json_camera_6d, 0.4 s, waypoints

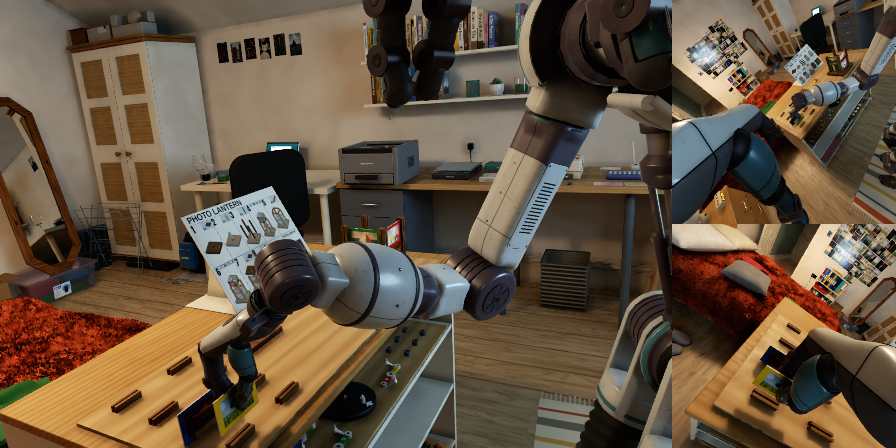R -166 289 859, 8 96 26, -88 -5 47, 0, tips 21 49 152, 33 66 154, 8 66 154. L 94 -86 279, 8 96 25, 59 16 -79, 119, tips 22 14 152, 30 -130 154, 6 -130 154. Base. Camera 568, -8 -96 -25
{"right": {"position": [-0.166, 0.289, 0.859], "rotation": [-0.465, 0.265, -0.845, -0.881, -0.048, 0.470], "gripper": 0.000, "thumb": [0.021, 0.049, 0.152], "index": [0.033, 0.066, 0.154], "middle": [0.008, 0.066, 0.154]}, "left": {"position": [0.094, -0.086, 0.279], "rotation": [0.805, -0.212, 0.554, 0.588, 0.156, -0.794], "gripper": 0.119, "thumb": [0.022, 0.014, 0.152], "index": [0.030, -0.130, 0.154], "middle": [0.006, -0.130, 0.154]}, "base": [0.000, 0.000, 0.000]}

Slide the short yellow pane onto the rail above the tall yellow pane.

{"right": {"position": [-0.125, 0.163, 0.936], "rotation": [-0.195, 0.263, -0.945, -0.979, 0.006, 0.204], "gripper": 0.000, "thumb": [0.023, 0.069, 0.144], "index": [0.032, 0.056, 0.150], "middle": [0.008, 0.057, 0.149]}, "left": {"position": [0.094, -0.086, 0.279], "rotation": [0.805, -0.212, 0.554, 0.588, 0.156, -0.794], "gripper": 0.119, "thumb": [0.022, 0.014, 0.152], "index": [0.030, -0.130, 0.154], "middle": [0.006, -0.130, 0.154]}, "base": [0.000, 0.000, 0.000]}
